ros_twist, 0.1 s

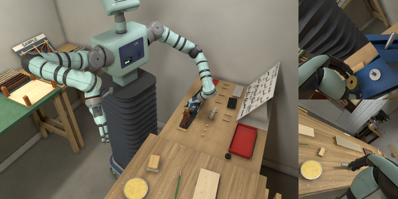R 398 -466 420, 0 0 -100, 87 -50 0, 81, tips 13 -10 103, 18 89 104, 3 90 105. L 357 234 43, 0 0 -100, 85 53 0, 36, tips 14 -15 104, 20 -64 105, 5 -64 105. Base. Camera 972 -768 1081, -55 54 -63, 72 69 -5

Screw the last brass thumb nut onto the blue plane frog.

right_twist: {linear: {x: 0.000, y: 0.000, z: 0.000}, angular: {x: 0.00, y: 0.00, z: 0.00}}
right_gripper: {position: 0.081}
right_thumb: {thumb_x: 0.000, thumb_y: 0.000, thumb_z: 0.000}
right_index: {index_x: 0.000, index_y: 0.000, index_z: 0.000}
right_middle: {middle_x: 0.000, middle_y: 0.000, middle_z: 0.000}
left_twist: {linear: {x: 0.001, y: 0.003, z: 0.057}, angular: {x: 0.00, y: 0.00, z: 0.00}}
left_gripper: {position: 0.036}
left_thumb: {thumb_x: 0.000, thumb_y: 0.000, thumb_z: 0.000}
left_index: {index_x: 0.000, index_y: 0.000, index_z: 0.000}
left_middle: {middle_x: 0.000, middle_y: 0.000, middle_z: 0.000}
cmd_vel: {linear: {x: 0.000, y: 0.000}, angular: {z: 0.00}}
